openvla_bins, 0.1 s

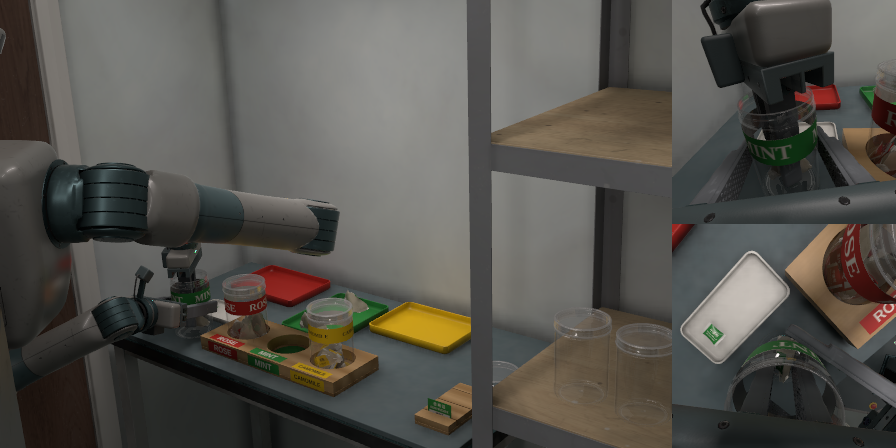R -309 202 2073, 6 95 32, -6 32 -95, 23. L -302 171 2073, 46 -4 89, 89 10 -45, 79. Base. Camera 871, -6 -95 -32

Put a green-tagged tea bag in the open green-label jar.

128 128 129 128 128 128 75 128 128 128 128 128 128 129 128 128 128
